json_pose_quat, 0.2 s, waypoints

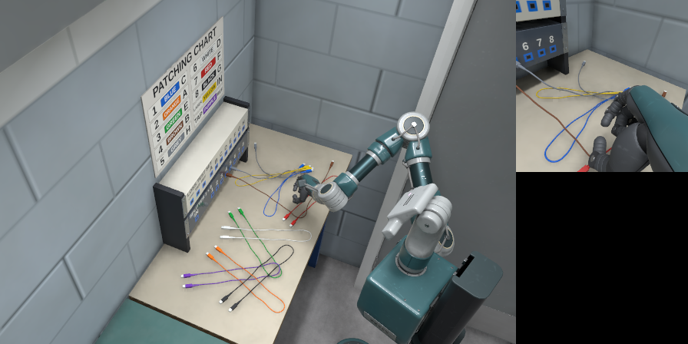R 524 -111 105, 47 24 -85, 61 -78 12, 6, tips 18 32 106, 18 63 108, 6 43 74, -10 40 66, -22 39 59. Base. Camera -102 791 1345, 46 -52 -72, -72 -69 4
{"arm": {"position": [0.524, -0.111, 0.105], "rotation": [0.034, -0.904, -0.329, -0.271], "gripper": 0.006, "thumb": [0.018, 0.032, 0.106], "index": [0.018, 0.063, 0.108], "middle": [0.006, 0.043, 0.074], "ring": [-0.010, 0.040, 0.066], "little": [-0.022, 0.039, 0.059]}, "base": [0.000, 0.000, 0.000]}

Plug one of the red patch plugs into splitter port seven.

{"arm": {"position": [0.517, -0.111, 0.100], "rotation": [0.063, -0.865, -0.417, -0.272], "gripper": 0.007, "middle": [0.006, 0.044, 0.072], "little": [-0.021, 0.040, 0.059]}}
